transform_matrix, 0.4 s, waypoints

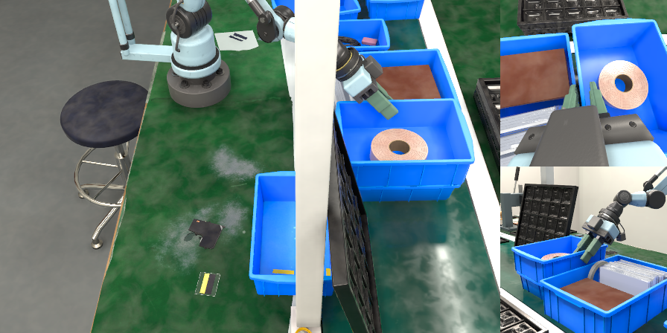R 164 460 120, 2 68 -73, 97 15 17, 24. Camera 1104 389 927, -67 -17 -73, -18 98 -6
matrix: -0.227 0.974 0.020 0.164 0.713 0.152 0.684 0.460 0.663 0.170 -0.729 0.120; gripper: 0.024

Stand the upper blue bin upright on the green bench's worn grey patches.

matrix: -0.227 0.974 0.020 0.164 0.715 0.152 0.683 0.461 0.662 0.170 -0.730 0.117
